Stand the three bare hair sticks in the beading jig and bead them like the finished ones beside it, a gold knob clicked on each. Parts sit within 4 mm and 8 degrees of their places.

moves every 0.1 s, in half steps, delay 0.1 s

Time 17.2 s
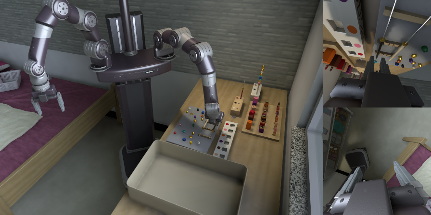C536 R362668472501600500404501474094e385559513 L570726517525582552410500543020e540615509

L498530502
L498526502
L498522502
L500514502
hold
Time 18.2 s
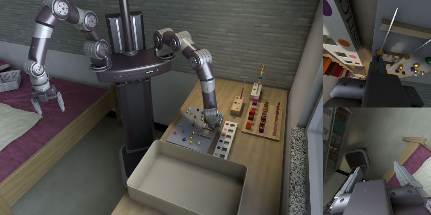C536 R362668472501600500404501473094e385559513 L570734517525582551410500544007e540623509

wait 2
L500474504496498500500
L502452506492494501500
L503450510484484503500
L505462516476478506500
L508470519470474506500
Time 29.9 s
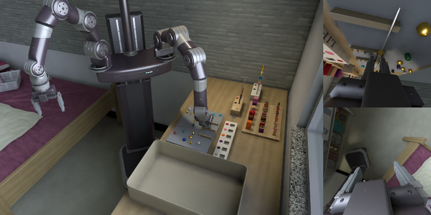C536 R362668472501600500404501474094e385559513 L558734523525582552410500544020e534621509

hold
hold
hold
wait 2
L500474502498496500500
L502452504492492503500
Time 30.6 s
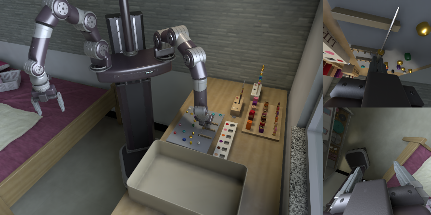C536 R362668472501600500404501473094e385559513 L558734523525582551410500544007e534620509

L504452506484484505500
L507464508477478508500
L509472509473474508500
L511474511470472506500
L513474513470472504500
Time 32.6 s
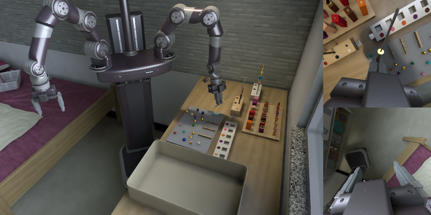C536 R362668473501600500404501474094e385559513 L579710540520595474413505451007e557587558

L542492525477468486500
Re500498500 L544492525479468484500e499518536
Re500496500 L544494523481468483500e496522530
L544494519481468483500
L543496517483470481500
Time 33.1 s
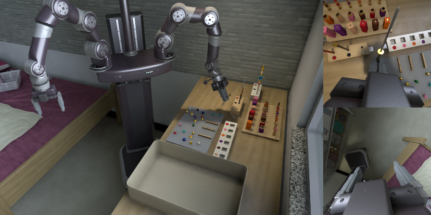C536 R362668473500600500404500474094e385559513 L590708546541584465431503428007e558591568

L547496514482470479500
L549500512484468479500
L549502510486468479500
L545500507488468477500
L538500503488470477500
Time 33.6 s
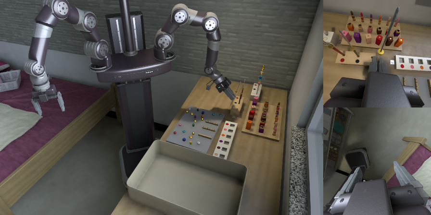C536 R362668473501600500404501474094e385559513 L603708550564570468454501411007e559599569

L530500502490476481500
L524500502495482486500
L512500501497490492500
hold
hold
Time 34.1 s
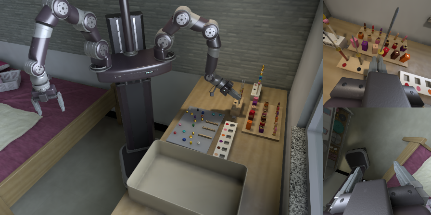C536 R362668473501600500404501473094e385559513 L611708551578558477472500404007e559607565

hold
hold
L500498500
L500498498
hold
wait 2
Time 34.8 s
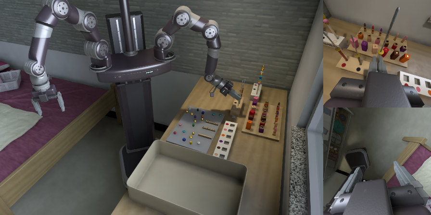C536 R362668473501600500404501474094e385559513 L611708550579557477472500404007e559607564

L496514500
L494532500
L496542500
L498542500
L498540500
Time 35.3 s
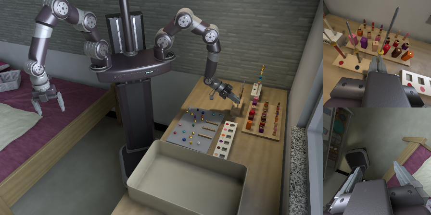C536 R362668473501600500404501474094e385559513 L610715550579557477472500404007e560612564

L496536500
L496520502
L498506502500498500518
hold
hold
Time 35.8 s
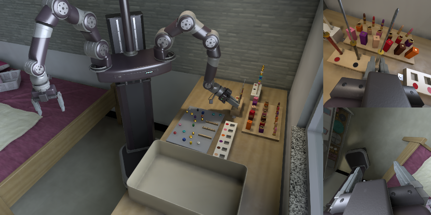C536 R362668473501600500404501474094e385559513 L610721550579557478473500404025e561620563

hold
hold
hold
hold
hold
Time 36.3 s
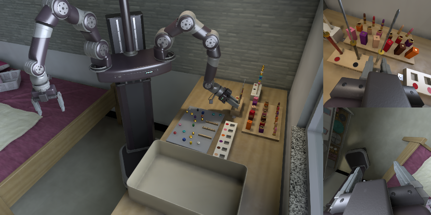C536 R362668473501600500404501473094e385559513 L610721550579557478473500404025e561620563

L475484508
L449470514500502502504
L433464515501504514500
L429466513504506526500
L421472510507506534500
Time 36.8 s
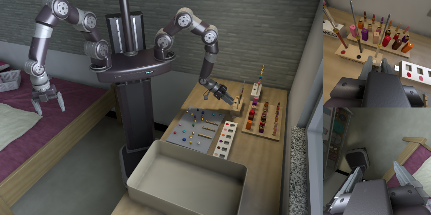C536 R362668473500600500404500473094e385559513 L600716552575562477471499404029e559613565

L416480504509508533500
L410490501509508535500
L406498499509508535500
L402508498511506535500
L401514496513506535500
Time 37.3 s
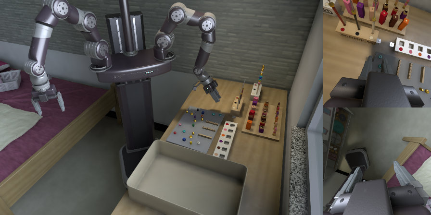C536 R362668473500600500404501473094e385559513 L577713553551583478466496406029e555597564

L401522494513506535500
L403526493515506535500
L405532495517506535500
L413536495517506535500
L420540498517506533500
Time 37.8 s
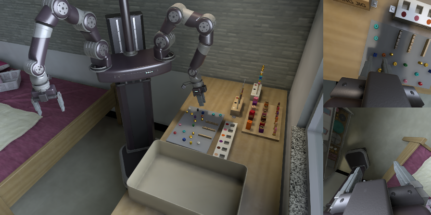C536 R362668473501600500404501473094e385559513 L552720551523597488463498407029e552596554

L432538499516506531500
L450532500514504525500
L466522501511502519500
L482512503
L494502502500502504500
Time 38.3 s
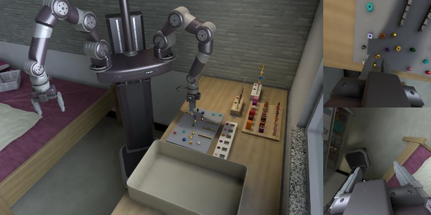C536 R362668472501600500404501473094e385559513 L539728550501600500460501408029e551602543

hold
hold
hold
hold
L500518498
L500538496
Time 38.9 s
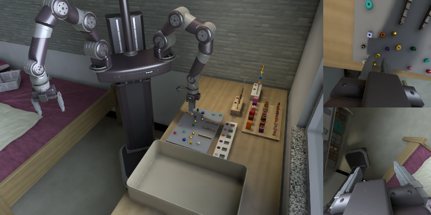C536 R362668473501600500404501474094e385559513 L538728550500600500459500409029e551603543

L500542498
L502536500
L500526502
L500518502
hold
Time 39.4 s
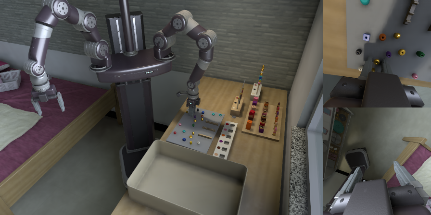C536 R362668472501600500404501473094e385559513 L539737549500600500459500409029e552612541

hold
hold
L500502502
L500498502
L500498502500500500500
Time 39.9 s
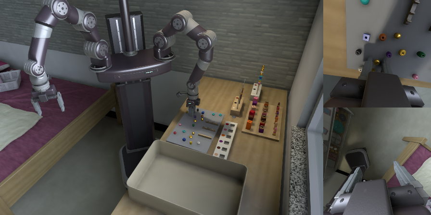C536 R362668473501600500404501474094e385559513 L539737549500600500459500409029e552613541

hold
hold
L500498500500500500472
hold
hold
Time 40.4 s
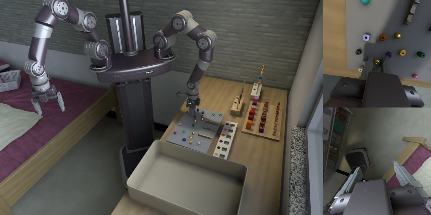C536 R362668473501600500404501473094e385559513 L539737549500600500459500409016e552612541

hold
L500494502
L502468502
L510438501
L532420502
L554414502
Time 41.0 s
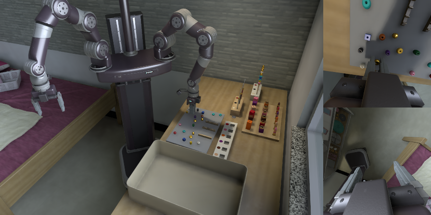C536 R362668472501600500404501473094e385559513 L540731549500600500459500409016e551606542

L574420500
L586426499
Re500500500 L592430501e513434533
Re500502500 L592430499e516440527
L590432499e508450523
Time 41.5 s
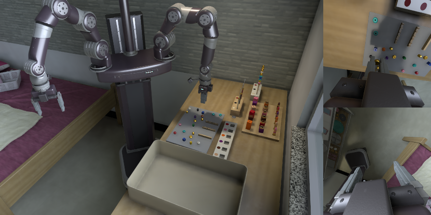C536 R362668473501600500404501474094e385559513 L558711550500600500459500409016e553584552

Re500502500 L588434499e502456524
L592430501
L591432503
L594432501
L592440501
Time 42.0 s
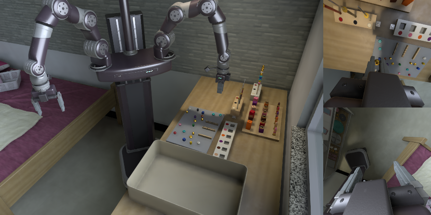C536 R362668473501600500404501473094e385559513 L581693550500600500459500409016e554573558

L598454500
L600470500
L586486499
L564496501
L534500501500498498500
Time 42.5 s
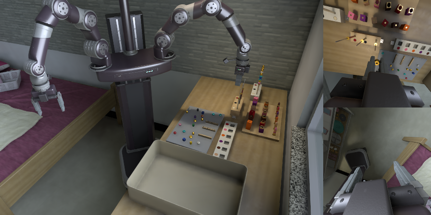C536 R362668473501600500404501474094e385559513 L606683550499600500459500409016e559576560

L510500501
hold
hold
hold
hold
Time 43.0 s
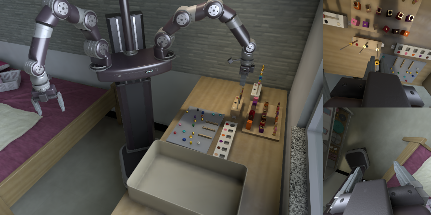C536 R362668473501600500404501473094e385559513 L610683550500600500460500408016e561578560

L510498523
L522498546
L531498570
L536498581
L539498587
